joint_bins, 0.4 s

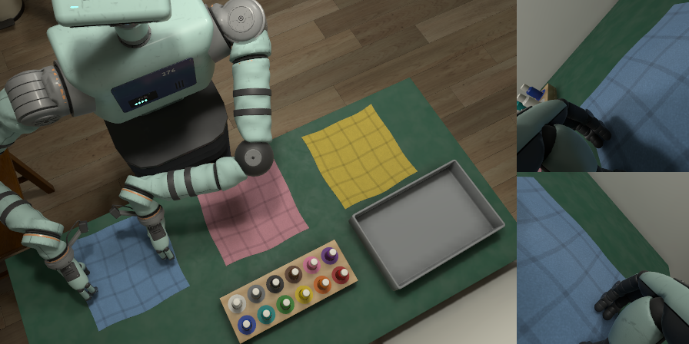R joints -11 56 -2 128 52 -71 53, 369 -360 12, 0 0 -100, 100 0 0, 36, tips 13 15 104, 18 63 105, 3 64 105. L joints 78 -1 -87 88 68 -115 147, 368 -155 13, 0 -1 -100, -100 -1 0, 36, tips 12 -15 104, 18 -63 105, 4 -64 105. Torso joints 226. Base. Camera 682 -45 1152, -32 17 -93, 45 89 1

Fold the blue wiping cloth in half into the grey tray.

128 128 128 127 128 129 127 78 129 138 126 128 122 127 128 125 127 128 128 128 127 127 130 126 79 129 119 127 128 133 127 128 130 128 128 128 128 128
